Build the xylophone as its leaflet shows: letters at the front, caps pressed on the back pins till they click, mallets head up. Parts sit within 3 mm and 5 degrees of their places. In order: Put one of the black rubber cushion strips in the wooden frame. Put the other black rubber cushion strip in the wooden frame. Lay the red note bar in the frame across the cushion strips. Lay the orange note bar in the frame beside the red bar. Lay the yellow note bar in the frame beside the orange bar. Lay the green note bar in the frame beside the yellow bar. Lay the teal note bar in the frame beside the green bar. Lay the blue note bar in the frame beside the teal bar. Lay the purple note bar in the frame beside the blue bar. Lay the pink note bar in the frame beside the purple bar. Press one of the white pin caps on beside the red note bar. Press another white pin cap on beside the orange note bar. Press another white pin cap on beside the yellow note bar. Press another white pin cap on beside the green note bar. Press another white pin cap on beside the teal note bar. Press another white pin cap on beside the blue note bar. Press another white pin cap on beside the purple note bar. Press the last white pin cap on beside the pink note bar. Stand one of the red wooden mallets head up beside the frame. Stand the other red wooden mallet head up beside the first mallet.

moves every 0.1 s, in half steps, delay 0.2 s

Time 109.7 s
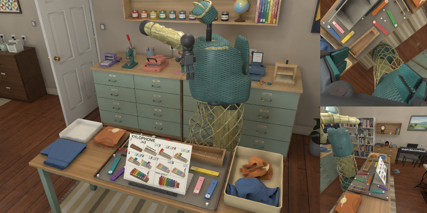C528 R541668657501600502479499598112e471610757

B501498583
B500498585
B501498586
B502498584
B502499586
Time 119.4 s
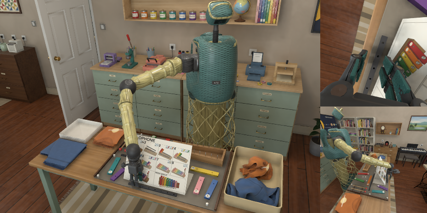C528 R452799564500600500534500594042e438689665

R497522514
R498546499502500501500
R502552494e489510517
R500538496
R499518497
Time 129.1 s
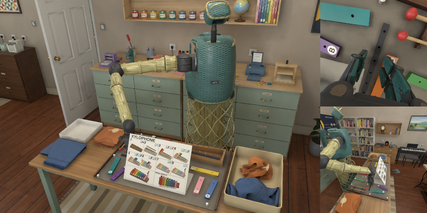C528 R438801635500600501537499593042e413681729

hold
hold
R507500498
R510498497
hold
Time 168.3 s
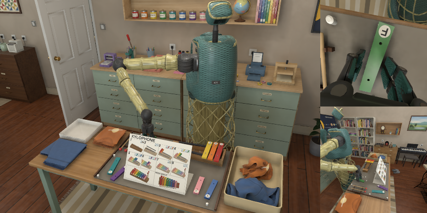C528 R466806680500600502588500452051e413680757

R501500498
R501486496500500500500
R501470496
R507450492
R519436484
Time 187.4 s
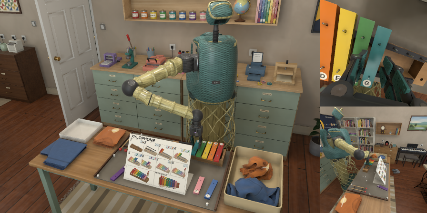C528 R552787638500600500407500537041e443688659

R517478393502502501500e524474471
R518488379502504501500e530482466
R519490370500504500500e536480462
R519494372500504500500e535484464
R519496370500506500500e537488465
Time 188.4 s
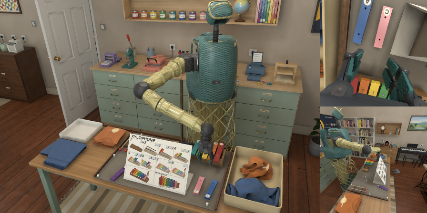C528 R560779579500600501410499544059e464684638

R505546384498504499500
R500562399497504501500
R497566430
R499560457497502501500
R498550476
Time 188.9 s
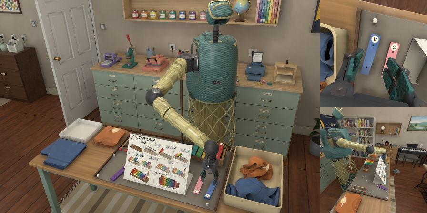C528 R561789549500600503412499547059e484692627

R498542489
R500526496
hold
R500504496
hold
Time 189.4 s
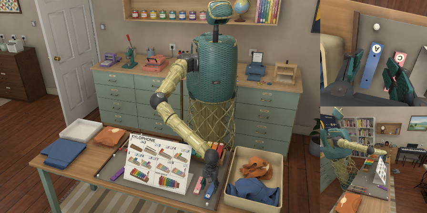C528 R561799545500600502412499547059e490698625

hold
hold
R501506496
hold
R500506496
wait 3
R500520494500498500492
R499538491
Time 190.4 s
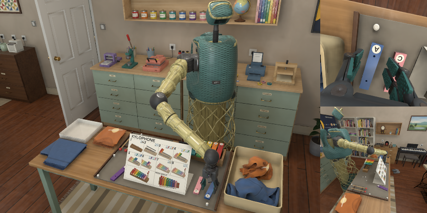C528 R561799545500600501412499547059e490698625

R499542491
R499534491498500499500
R501522496e472494511
hold
hold
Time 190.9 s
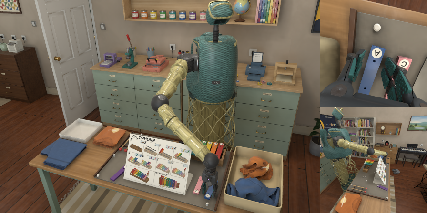C528 R561806544500600501412500547051e492702625

R500504496500500500460
R500504496500500500460
R501504496500500500460
R501504496502500501490
R501504496502500501490
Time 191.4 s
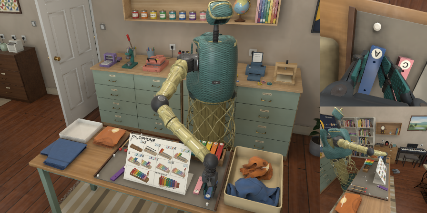C528 R561807544500600500411500547033e492703625

R500504496500500500490
R500504496
hold
hold
hold
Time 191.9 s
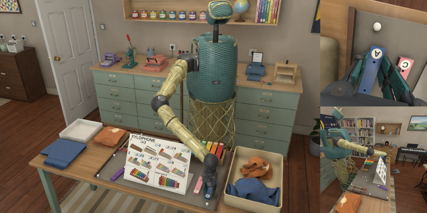C528 R561807544500600500412500547032e492703625

hold
R501488496
R501472496500502500500
R501450498500508500500
R503434510502520501500
R503422531502538501500
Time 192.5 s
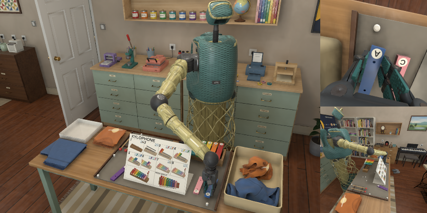C528 R561802544500600500412500548032e491701625

R504422557502554501500
R499436577502564501500e417442537
R493454585503570499500
R490474588503574499500
R488482587503576499500
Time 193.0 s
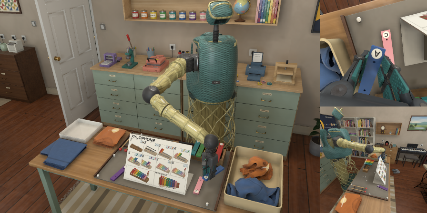C528 R561782559499600499443500582032e479688629

R487492589503576499500e431480547
R488494587503578499500e432488549
R487498585503578499500
R487502585503578499500
R487504585503580499500
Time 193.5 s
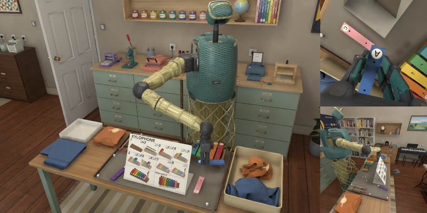C528 R558777583500600500512500599032e463684639

R486504582502580501500e442498551
R485504584502578501500e447502550
R484506586501578498500e448502553
R484508586501578498500e450504554
R484508588502576501500e452510554
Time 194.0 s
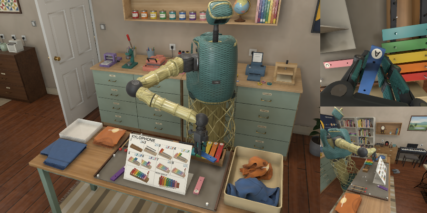C528 R554777608500600500577500564032e451685649

R484510592502574501500
R483514594502572501500
R482516594500568500500
R483516590501560498500e458516561
R487516574501544498500e467520554
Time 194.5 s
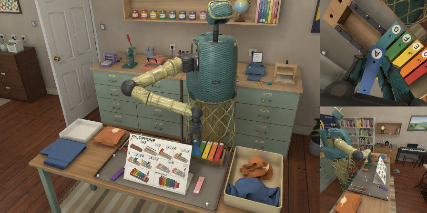C528 R549778633499600500600501499032e440689662

R488516553502530501500
R493520536502520501500
R495522524502514501500
R498514510502508501500
R499506502500502500500
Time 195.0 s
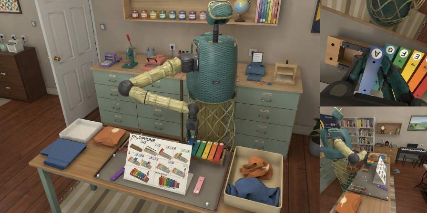C528 R546783650500600501594500466032e434694672

hold
hold
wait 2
R503502499
R503500499
hold
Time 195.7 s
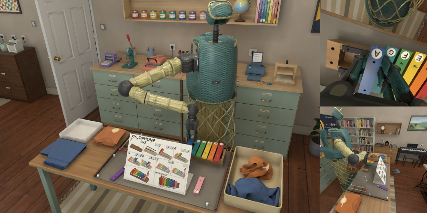C528 R546783651500600501593500464032e433695673

hold
hold
R501506498
R501510498
R503514499
R503514499
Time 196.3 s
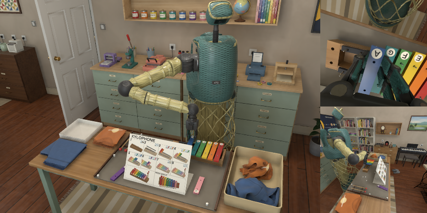C528 R546783652500600501593500464032e433695673

R501514498
R501514498
R501514498
R501514498
R501514498
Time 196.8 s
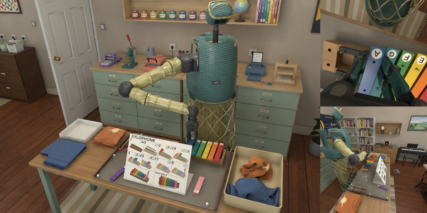C528 R546787652500600501593500464032e434696673

R500514496
R500514496502502501510
R501510498502502501509
R501504498500500500500
hold
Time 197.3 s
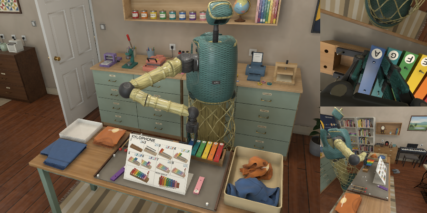C528 R546790652500600501593501463037e435698672

hold
hold
R501486498
R494470498500500500518
R465464495e466472551
R434468494e446468586
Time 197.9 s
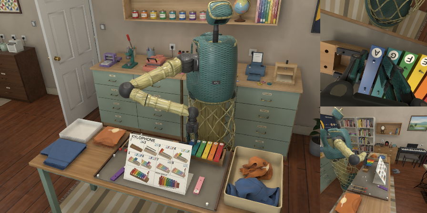C528 R546788652500600501593500463041e434697672

R406472494502502501500
R388474490502504501500
R385476488500504500500
R382478489500504500500
R381480487502504501500
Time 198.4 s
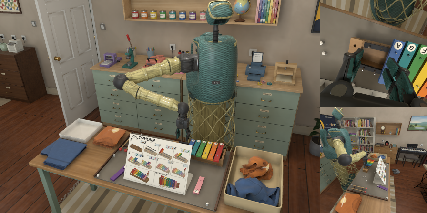C528 R526779650500600501592500461059e422688693

R382482485501506503500
R382482485501506503500
R382482483501506503500
R381484481499506502500
R381486481499506502500
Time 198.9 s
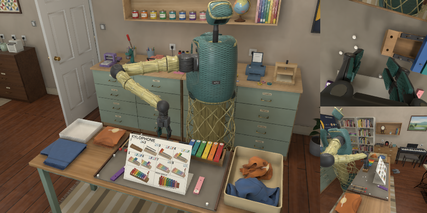C528 R494772648500600501590500457059e413681724

R382490479502506501500
R381490474
R383492470501504503500
R385494465499506502500
R387500459499506502500
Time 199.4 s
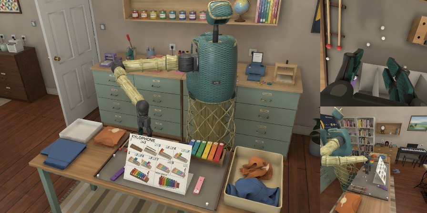C528 R461768642501600502588500453059e412679742

R391504450499506502500
R397510438499506502500
R408518427
R426530414501504503500
R443540403
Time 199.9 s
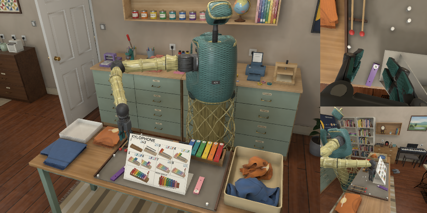C528 R429768631501600501585500448059e412679739

R469552396499504504500
R492558397499504504500
R511564404
R524566415e517542451
R529560440
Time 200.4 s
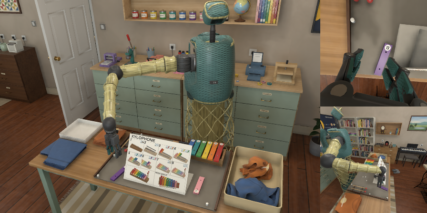C528 R413781606501600502584500445059e416679712

R529556458
R523544472
R516532487
R512520496
hold
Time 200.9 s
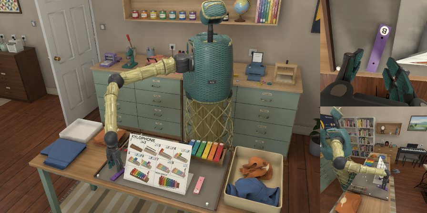C528 R416796592500600502583501445059e421687695

R505504498
hold
hold
hold
R499506497
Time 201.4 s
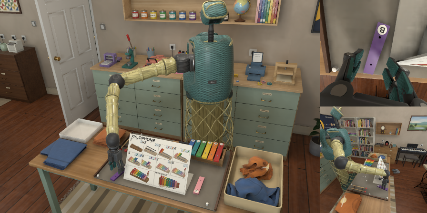C528 R418798592499600502583501445059e422688694

hold
hold
hold
R496526500501500498486
R493544502
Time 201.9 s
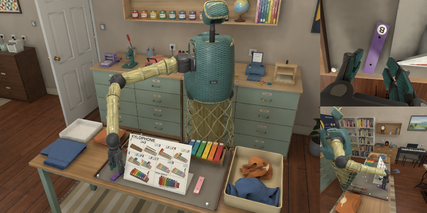C528 R418798592499600502584501445059e422688694

R496548500
R497540497
R499524497
R498510499
hold
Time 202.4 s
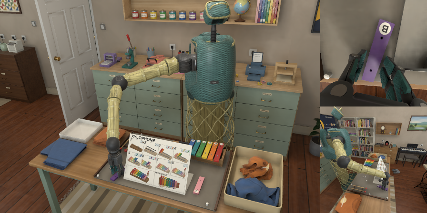C528 R417806592500600502584501445045e423691691

R499504497500500500460
R499504497500500500460
R501504498500500500460
R501504498500500500466
R501500498
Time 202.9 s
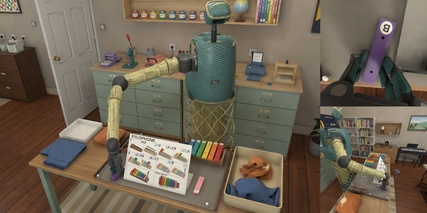C528 R417807592500600502583501445034e423692691

R501488498
R501470498
R500446500
R499426508
R502416529500498500500
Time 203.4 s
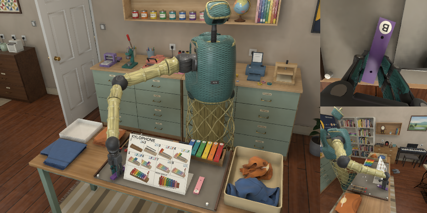C528 R417804592500600501584501445032e423690693

R502418550
R508426569503498499500
R516438581503496499500
R527446585
R536450584503496499500
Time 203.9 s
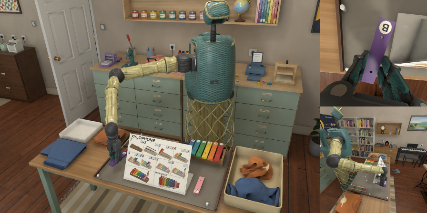C528 R417783603500600501584500446032e416682709

R549452580503496499500
R559454576503496499500
R570458569503496499500
R579460562502494501500
R588468555
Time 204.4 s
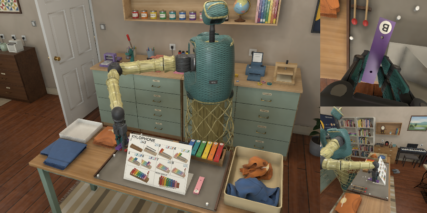C528 R427768626500600500586500449032e412679735

R596474547503496499500
R602482536503494499500
R606488530503494499500
R608496520503496499500
R609504511503496499500
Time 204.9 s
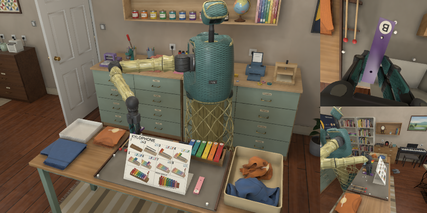C528 R450759641499600500588500453032e412679745

R609510505501494498500
R606514502501494498500
R603518499501496498500
R601524493501496496500
R600528491501496496500
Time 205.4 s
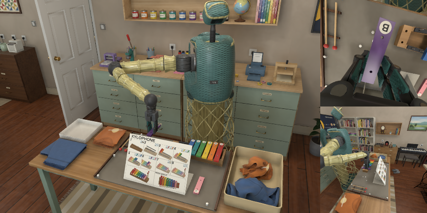C528 R480759645499600501590501457032e412678733

R595532491501496498500
R592536490499496497500
R587540490499496497500
R588548488e522548436
R587552486501498498500e526556437
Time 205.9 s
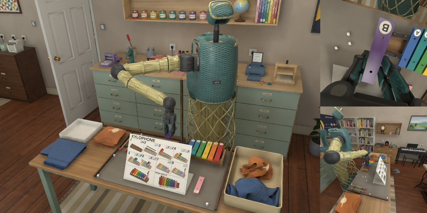C528 R509766644499600501592501461032e417678708

R579554489e526544443
R555548491498498499500e517528468
R527540495
R511534498
R503522497500498500500
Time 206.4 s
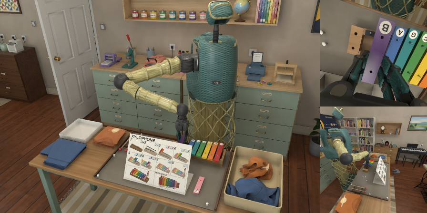C528 R529779641500600501593500463032e425689687

hold
hold
hold
hold
hold
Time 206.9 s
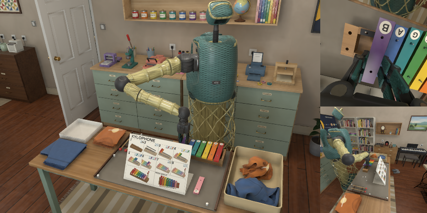C528 R531783641500600501593500464032e426691684

hold
hold
hold
R501504498
R503510497
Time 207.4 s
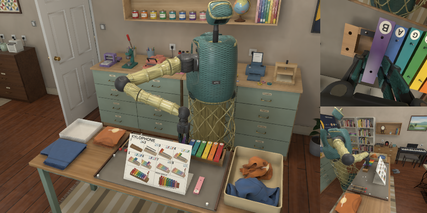C528 R530783641500600501593500464032e426691684

R505514498502502501500
R504514500
R503514499500500500500
R501514498
R501514498
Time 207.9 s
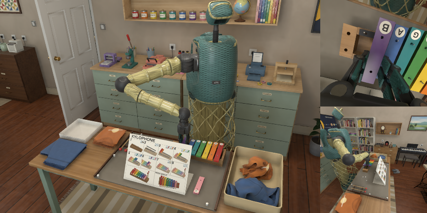C528 R531785641500600501593501463032e427691683

R501514498
R501514498
R501514498
R501514498500500500510
R501510498500500500509
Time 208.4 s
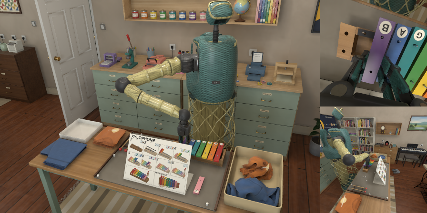C528 R531788642500600501593500463032e428693683

hold
hold
hold
hold
R500486496
R502466494500496500518
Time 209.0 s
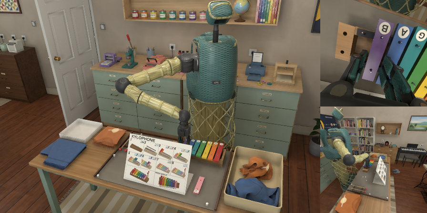C528 R531789642500600501593500463041e428693683

R511446489500482500500
R520432480502466501500e496466499
R537430458502452501500e513470473
R549438437500440500500
R554452424500432500500
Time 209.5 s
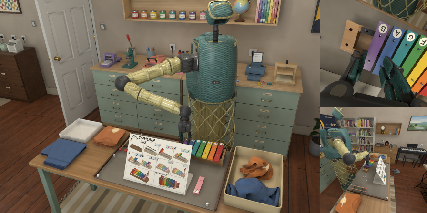C528 R533777639500600501597500476041e428688681

R555464418502428501500
R551478417502424501500e539478442
R543488414501424498500
R537496414501424498500
R533498412498422499500e531484463
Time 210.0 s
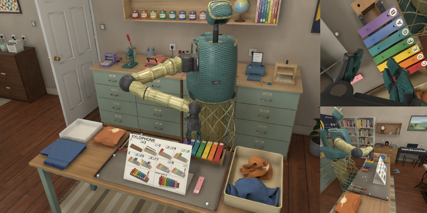C528 R547765620500600501592499540059e440682662

R529504413498422499500e532488465
R524510413498422499500e528488470
R520512413498422499500e533492470
R517512410498420499500e532490472
R513520411498420499500e531494473
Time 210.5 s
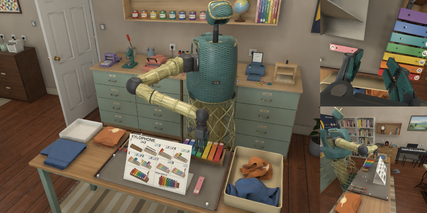C528 R555765596501600502541498591059e453680647

R510522407498422499500e531494475
R501530408498424499500e524500481
R492534409498424499500e518502487
R477546414497424501500
R463552417497428501500
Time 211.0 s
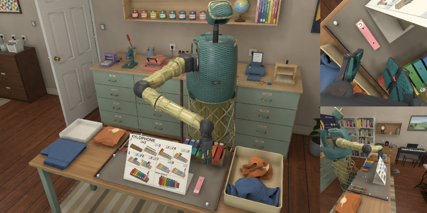C528 R558769572501600502467498594059e466682637

R452562430498434499500
R448568446498440499500
R453564465497456501500
R468556482497470501500
R482546491497480501500e474508518
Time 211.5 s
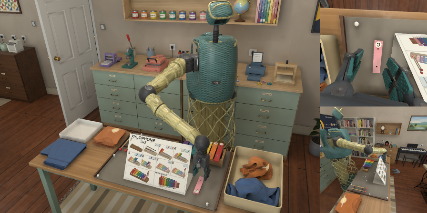C528 R548783552501600502416499554059e473689633

R491536495498486499500
R497524497
R498510495499498502500
hold
R501504498500500500500
